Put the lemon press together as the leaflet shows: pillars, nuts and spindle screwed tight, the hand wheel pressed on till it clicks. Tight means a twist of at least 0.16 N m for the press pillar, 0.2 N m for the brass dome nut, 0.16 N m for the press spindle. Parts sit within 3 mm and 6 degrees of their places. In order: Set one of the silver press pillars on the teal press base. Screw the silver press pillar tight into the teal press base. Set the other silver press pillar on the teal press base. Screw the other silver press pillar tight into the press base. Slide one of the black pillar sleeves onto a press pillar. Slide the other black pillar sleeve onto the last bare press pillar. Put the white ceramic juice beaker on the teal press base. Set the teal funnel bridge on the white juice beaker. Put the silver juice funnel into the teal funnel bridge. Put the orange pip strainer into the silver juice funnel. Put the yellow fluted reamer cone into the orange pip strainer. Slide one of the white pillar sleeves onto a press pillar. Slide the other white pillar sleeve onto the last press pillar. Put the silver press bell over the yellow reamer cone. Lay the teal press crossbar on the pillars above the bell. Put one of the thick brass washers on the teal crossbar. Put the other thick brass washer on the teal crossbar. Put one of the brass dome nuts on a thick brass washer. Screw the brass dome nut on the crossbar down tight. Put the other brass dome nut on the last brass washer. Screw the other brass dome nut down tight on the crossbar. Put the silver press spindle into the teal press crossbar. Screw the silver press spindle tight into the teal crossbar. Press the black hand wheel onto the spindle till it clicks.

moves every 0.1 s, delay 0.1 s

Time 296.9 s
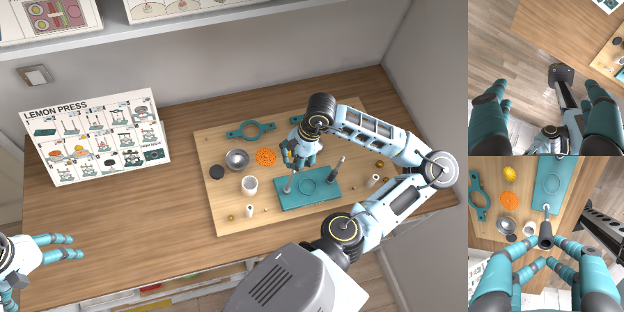C563 R540721362485598491550500413017t519483631i519516631m481507627r481493627e616689339 L412662275500600500572500569112t519566631i519434631m481434631r481566631e434643211

Rm500502501r500498501
hold
hold
R500504497
R499507496
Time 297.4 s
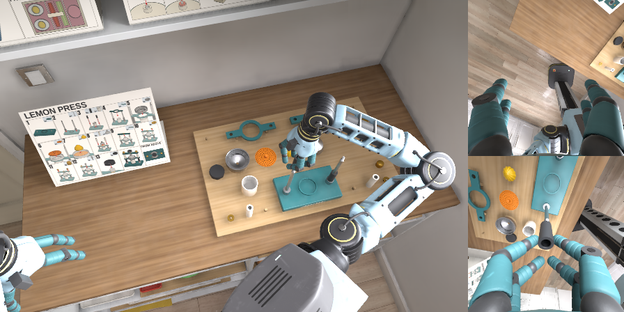C563 R540721362485598491550500413017t519483631i519517631m481510629r481490629e616691340 L412663275500600500572500569112t519566631i519434631m481434631r481566631e434645211

R499511496 L500500499
R500514497
R500518498
R501521498499500500500
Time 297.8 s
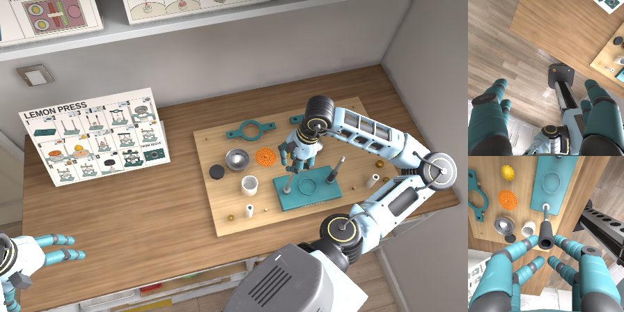C563 R539724361485598491550500413017t519483631i519517631m481510629r481490629e616691339 L412663275500600500572500569112t519566631i519434631m481434631r481566631e434645211

R501521498498500502500
R502519499496500505500t500506498i500490496m500498499r500501499
R503520500494500512500t500507498i500489496m500497499r500503499
R504523500491500518500t500508497i500487495m500495498r500504498
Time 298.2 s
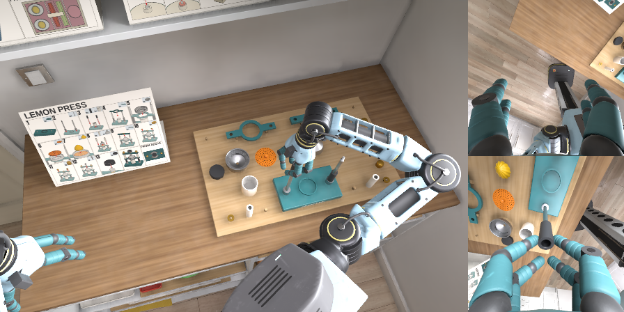C563 R540730361483598489550499413017t519483631i519517631m481510629r481490629e618690336 L412663275500600500572500569112t519566631i519434631m481434631r481566631e434645212

R505527501488501523500t500509497i500486495m500495498r500505498
R506530501486501527500t500510497i500484494m500495498r500505498
R506531502486501527500m500495498r500505498
R505531502487501525500m500496498e507507487
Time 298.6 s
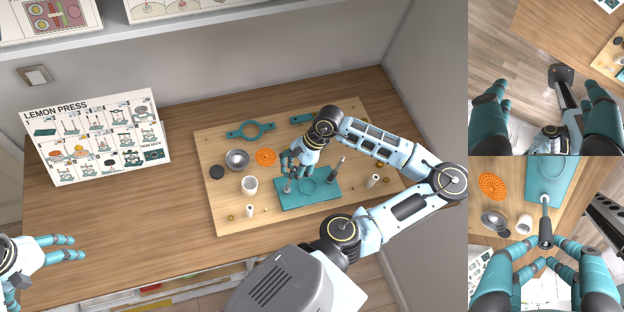C563 R540738361464590477550498414016t519484631i519516631m481507628r481493628e622688328 L412663275500600500572500569112t519566631i519434631m481434631r481566631e434645211

R504533501491501517500t500509496i500486494m500497498r500503498e503509496
R503538500t500508497i500488495m500499499r500502499
R502545499t500507498i500489496r500501500
R501549499t500508497i500487495m500498499r500502499
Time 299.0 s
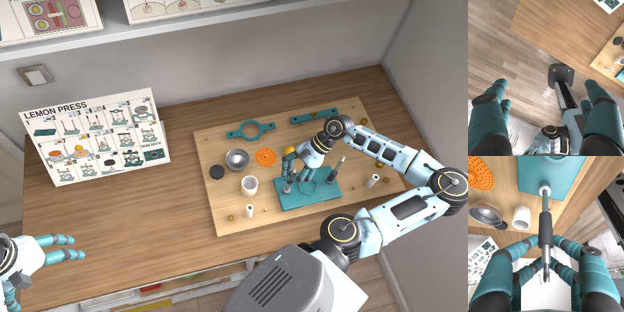C563 R541748362445577467550499414016t519484631i519516631m481507627r481493627e623690326 L412663275500600500572500569112t519566631i519434631m481434631r481566631e434645212

R501543499t500510496i500485494m500495498r500504498
R501532498m500496498
R501519498m500496498
Ri500484494m500495498r500505498
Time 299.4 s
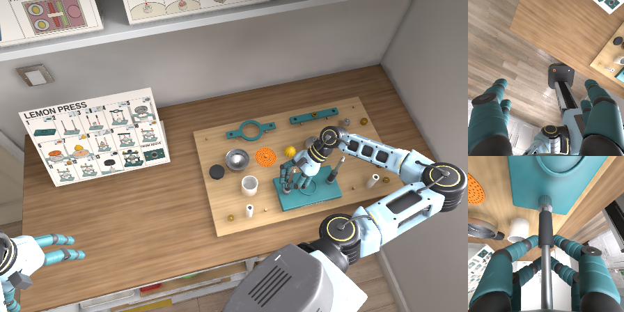C563 R541762362444576467550499414016t519484630i519516631m481506627r481493627e622691330 L412663275500600500572500569112t519566631i519434631m481434631r481566631e434645212

R501504499
hold
R501500499
hold
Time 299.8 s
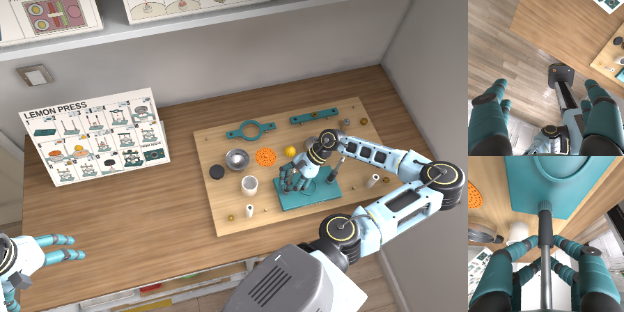C563 R541764361445577467550499413015t519484630i519516631m481506627r481494627e621692330 L412663275500600500572500569112t519566631i519434631m481434631r481566631e434645212

Rt500508497i500488495m500497498r500503498
Rt500503499i500496498m500499499r500501499
R501500499500499501500t500499500i500501500m500501500r500499500
Rt500497500i500503500m500503500r500497500
R502498500t500495500i500505500m500505501r500495501
R507490503500500500500t500491500i500509500m500513502r500487502
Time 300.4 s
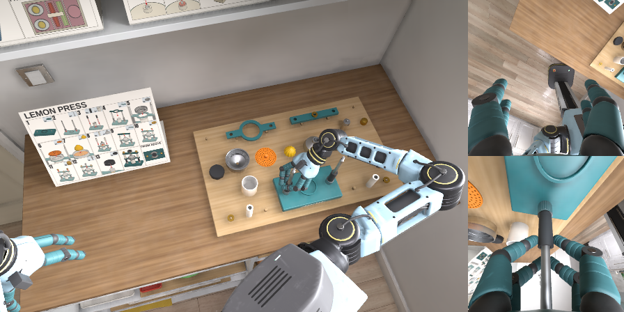C563 R541764361445576467551499414019t518482631i519518631m481508627r481492627e621692330 L412663275500600500572500569112t519566631i519434631m481434631r481566631e434645212

R514480507500501500500t500493500i500507500m500514503r500486503
R521471510t500497500i500504500
R525464514t500496500i500505500m500511502r500489502e507498484
R530456521t500485500i500516500m500520501r500480501e505499488
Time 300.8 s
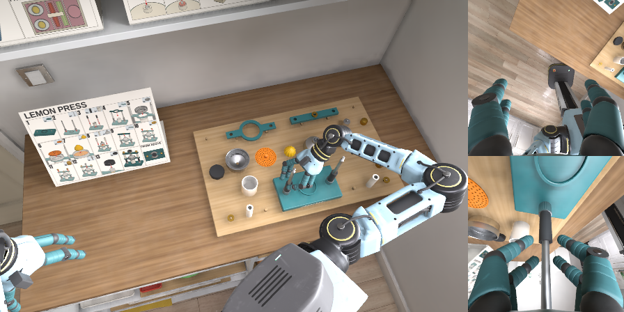C563 R544760363444576467550499413035t518474631i519525631m481520630r481480630e623691328 L412663275500600500572500569112t519566631i519434631m481434631r481566631e434645212

R532450529e502502496
R527449539t500489500
R516453546m500506500
R496468545501500498500m500503500r500497500
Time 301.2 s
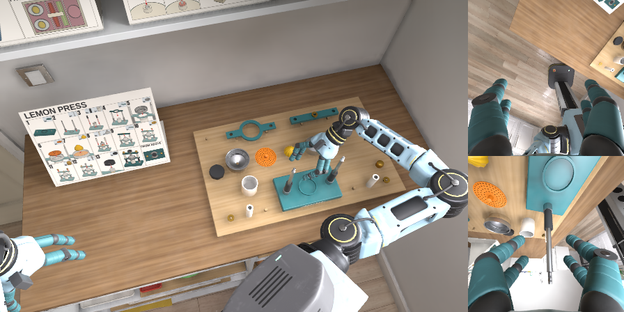C563 R553746372444576468550499413062t518460631i519539631m481538631r481462631e624691325 L412663275500600500572500569112t519566631i519434631m481434631r481566631e434645212

R477485538503500494500
R457505524507500487500
R442520509511500481500
R432531493515500476500
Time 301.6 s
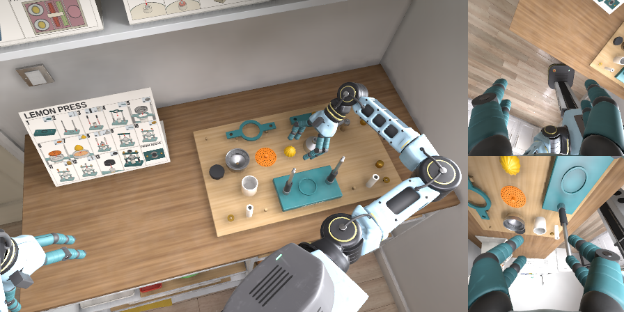C563 R550739385448580469550498413065t518459631i519541631m481541631r481459631e618693336 L412663275500600500572500569112t519566631i519434631m481434631r481566631e434645212

R428538480517500473500
R428543469518500472500
R431545462518500472500
R438544460517500475500
